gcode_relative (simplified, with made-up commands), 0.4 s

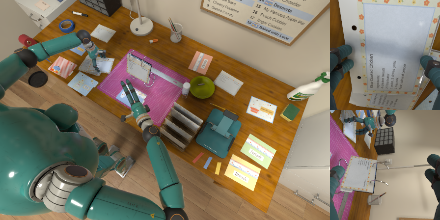R 391 -128 283, 45 88 -15, 17 8 98, 119, tips 0 -69 146, 12 67 147, -12 67 147. L 540 305 22, 1 0 -100, -91 -42 0, 98, tips 0 61 146, 12 -54 147, -12 -55 147. Base. Camera 212 -457 948, 28 20 -94, 54 -84 -1

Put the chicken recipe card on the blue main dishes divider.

T1 G91 G1 X0.0 Y0.0 Z0.0 A0.0 B0.0 C0.0 S119.4
T2 G91 G1 X-16.8 Y1.0 Z25.5 A-0.1 B0.5 C-2.0 S83.3
